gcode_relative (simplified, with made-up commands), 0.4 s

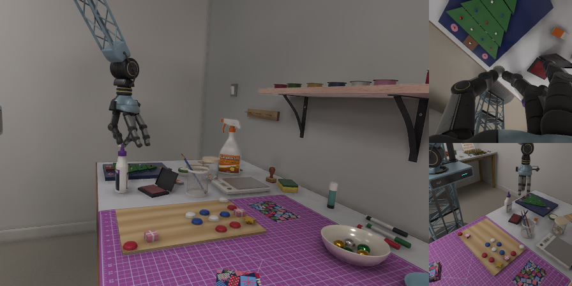R 527 419 170, 0 -1 -100, 64 -77 0, 6, tips 0 -17 176, 30 94 176, 0 13 179, -30 102 174. Camera 329 -695 344, 48 86 -15, 88 -48 7

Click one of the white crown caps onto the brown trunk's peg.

G91 G1 X-18.4 Y70.6 Z-56.2 A-0.1 B-0.1 C0.9 S0.0
